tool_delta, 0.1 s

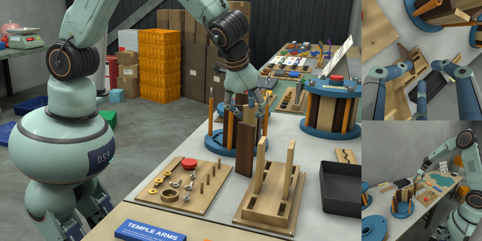R 192 316 979, 31 90 30, 94 -35 8, 41, tips 0 -28 147, 24 14 147, -25 15 147. Base. Camera 516, 0 33 94, 100 0 0

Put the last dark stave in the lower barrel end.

R498497502518490473492t500504500i496497499m504497499 B500500500
